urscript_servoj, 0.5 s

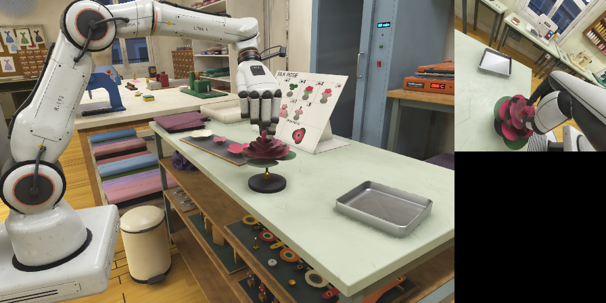R joints -20 23 76 -73 117 74, 629 69 163, -1 0 -100, -3 -100 0, 13, tips 21 40 177, 22 88 178, 9 62 105, -14 57 94, -30 55 84. Torso joints 405. Base. Camera 364 -680 398, 19 92 -34, 97 -22 -6
servoj([-0.3479, 0.4061, 1.3298, -1.2732, 2.0393, 1.2845])
rq_move(230)
set_thumb([0.021, 0.040, 0.177])
set_index([0.022, 0.088, 0.178])
set_middle([0.009, 0.062, 0.105])
set_ring([-0.014, 0.057, 0.094])
set_little([-0.030, 0.055, 0.084])
set_torso([0.405])
set_base([0.000, 0.000, 0.0000])

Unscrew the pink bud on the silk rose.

servoj([-0.3382, 0.1915, 1.6197, -1.0972, 1.5033, 1.1223])
rq_move(255)
set_thumb([0.022, 0.049, 0.175])
set_index([0.023, 0.080, 0.176])
set_middle([0.009, 0.062, 0.102])
set_ring([-0.014, 0.058, 0.092])
set_little([-0.030, 0.055, 0.082])
set_base([0.000, 0.000, -0.0003])
